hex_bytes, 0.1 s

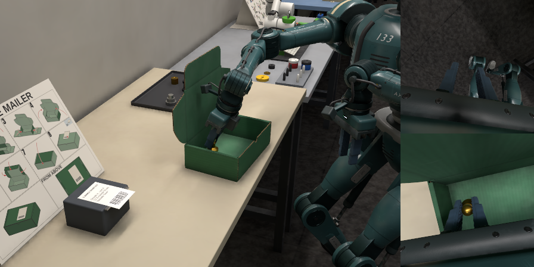R 28 679 1252, -33 93 15, 46 2 89, 18. L 359 609 1051, -1 100 -1, -27 0 96, 34. Base. Camera 752, 0 46 89, 100 1 0

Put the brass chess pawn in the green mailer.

7CF800878800800800EB9800800800800800800B0B800800800
